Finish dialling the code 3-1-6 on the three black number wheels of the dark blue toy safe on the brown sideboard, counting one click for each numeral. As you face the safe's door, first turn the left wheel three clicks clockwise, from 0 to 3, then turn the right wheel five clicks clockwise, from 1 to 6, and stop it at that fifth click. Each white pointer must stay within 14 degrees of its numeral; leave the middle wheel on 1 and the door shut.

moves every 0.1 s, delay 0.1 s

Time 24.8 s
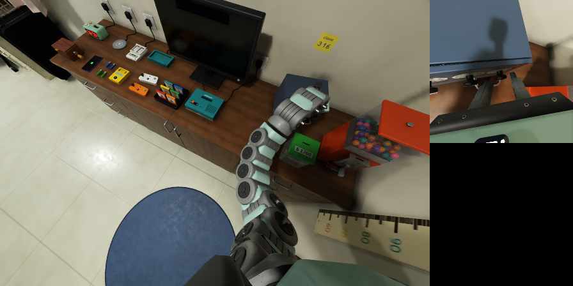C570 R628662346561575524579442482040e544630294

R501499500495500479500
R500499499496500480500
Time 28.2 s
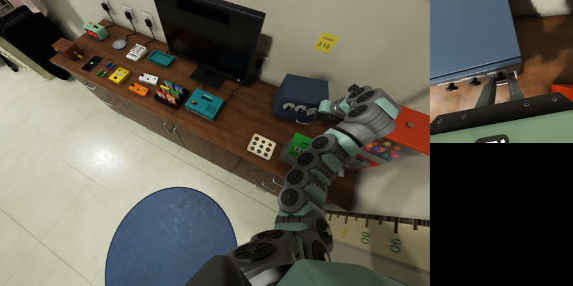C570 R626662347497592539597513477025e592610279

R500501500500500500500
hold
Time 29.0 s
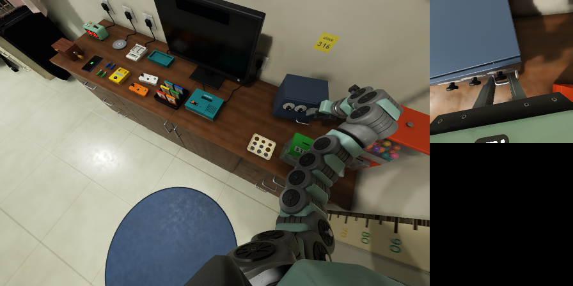C570 R626663347497592539597513478039e592610279

hold
R501495498
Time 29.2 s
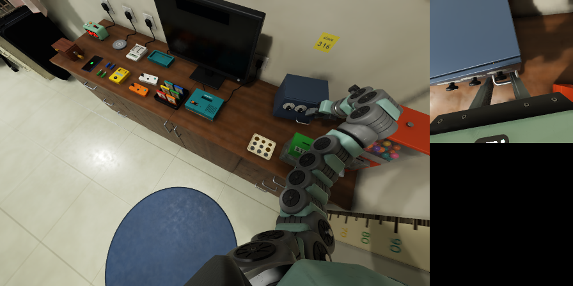C570 R626663347497592540597513478039e592610279

R501486494
R501475491500500500540e500487496
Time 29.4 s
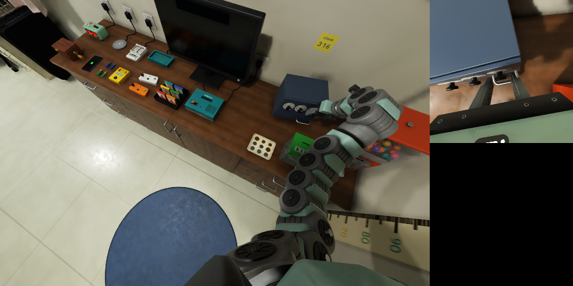C570 R626661346497592540597513477039e592609279

R500467489500500500540e503479494
R501460487499500500540e507472493
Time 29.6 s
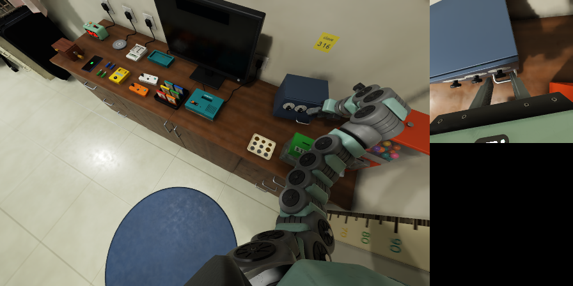C570 R626655344497592540597513477039e592605278

R501455488499500500540e511464487
R501457489499500501540e515463482
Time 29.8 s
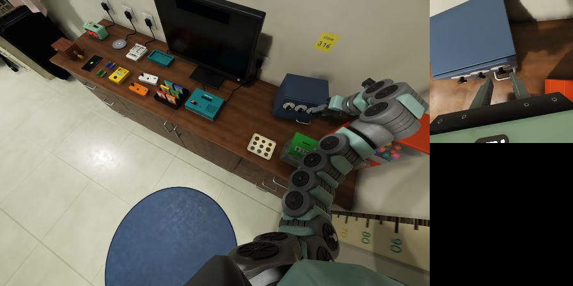C570 R626646342498592540597512477043e594598276

R501464490499500501540e517466482
R500473493500500501540e513476486
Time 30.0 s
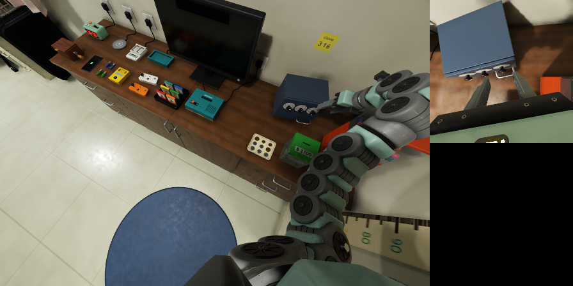C570 R627637339498592539597512477061e597590272

R499481496500500501540e509483490
R499491497500499501536
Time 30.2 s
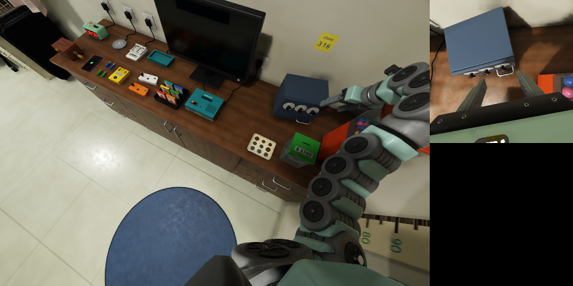C570 R627632338498592540597512477079e599587270

hold
R500500500500500500500
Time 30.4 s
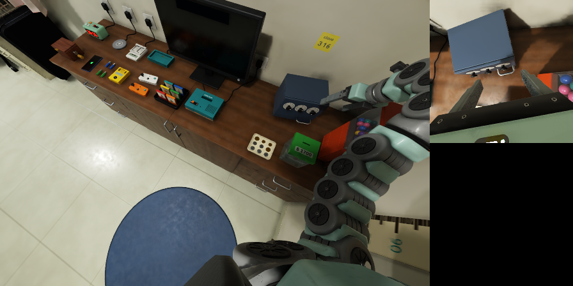C570 R627630338497592539597513477097e600586270

hold
hold
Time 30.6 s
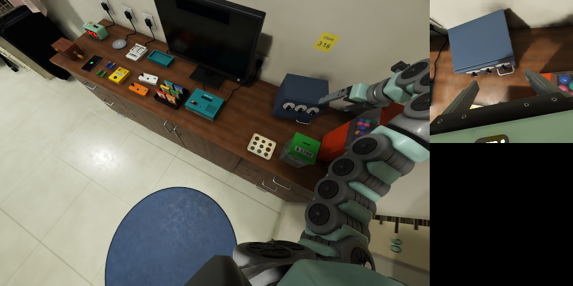C570 R627630338497592539597513477110e599586270

hold
hold
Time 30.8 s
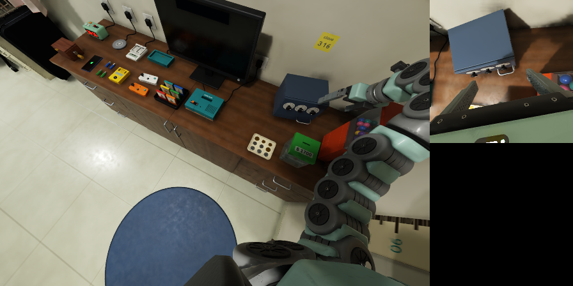C570 R627630338497592539597513477110e599586270

hold
hold
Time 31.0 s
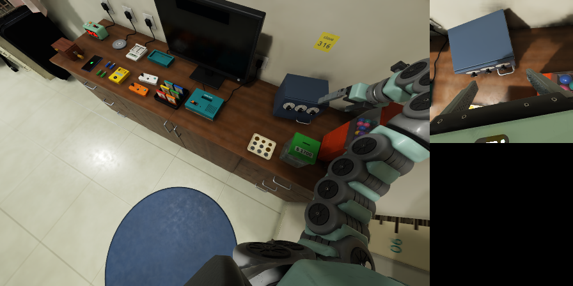C570 R627630338497592539597513477110e599586270

hold
hold
